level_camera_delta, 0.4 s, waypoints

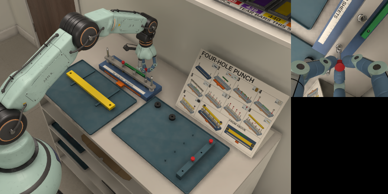R -1 981 1109, 0 100 1, 63 0 78, 10, tips 0 -13 146, 12 7 146, -11 6 146. Base. Camera 1125, 0 73 69, 100 0 0

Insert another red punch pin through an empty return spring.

R501525500501500502490t500512494i485492491m516491491
